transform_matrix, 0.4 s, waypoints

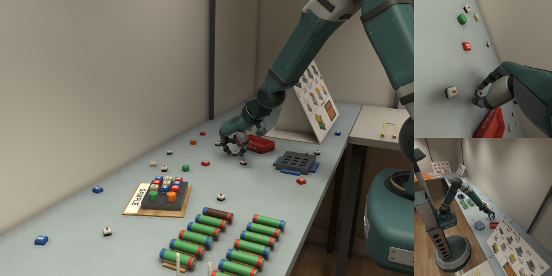R 539 -221 15, 1 -38 -93, 100 5 0, 11, tips 16 27 125, 16 65 125, 7 43 69. Base. Camera 163 833 426, 39 -87 -31, -91 -41 1
matrix: -0.044 0.999 0.014 0.539 0.925 0.046 -0.377 -0.221 -0.378 -0.004 -0.926 0.015; gripper: 0.011; thumb: 0.016 0.027 0.125; index: 0.016 0.065 0.125; middle: 0.007 0.043 0.069
base: 0.000 0.000 0.000

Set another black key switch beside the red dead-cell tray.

matrix: -0.045 0.999 0.015 0.553 0.925 0.047 -0.376 -0.252 -0.377 -0.003 -0.926 0.060; gripper: 0.017; thumb: 0.015 0.023 0.125; index: 0.015 0.069 0.125; middle: 0.007 0.043 0.070
base: 0.000 0.000 -0.001
